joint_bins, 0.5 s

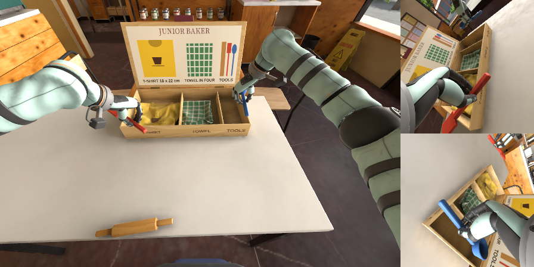R joints 90 41 -49 56 117 -100 -31, 674 -168 926, 20 -30 -93, 4 95 -30, 9, tips 13 28 104, 18 49 105, 4 49 105. L joints 72 75 -46 115 97 -77 37, 544 210 942, 8 10 -99, -77 64 1, 9, tips 13 -28 104, 17 -49 105, 3 -49 105. Torso joints 166. Base. Head 0 36. Camera 199 1 1277, 66 0 -75, 0 -100 0

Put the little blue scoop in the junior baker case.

128 139 153 161 125 105 157 0 128 128 128 128 128 128 128 128 128 143 146 131 145 135 128 138 0 128 128 128 128 128 128 128 128 128 93 128 128 128 128 128
